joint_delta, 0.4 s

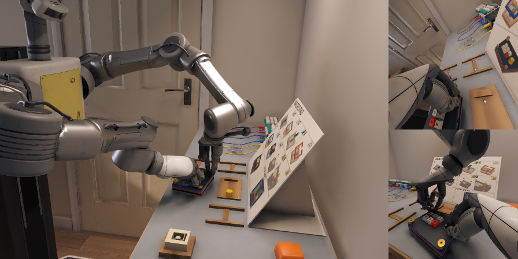R joints 75 64 -83 128 -159 44 -62, 552 -65 45, 15 58 -80, 97 8 24, 6, tips 17 40 134, 26 61 135, 7 62 135, -11 44 71. L joints 109 16 -124 60 -56 94 -19, 609 37 43, 0 0 -100, 38 -92 0, 5, tips 17 -39 133, 26 -58 135, 7 -62 135, -11 -43 67. Torso joints 652. Base. Camera 708 -917 481, -16 94 -30, 98 18 2

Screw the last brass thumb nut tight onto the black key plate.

R487489495491491503501518t497482503i500500500m499499499r500500500 L578554514739242290241495t501482494i498509497m499511495r500499495 T499 B500500500
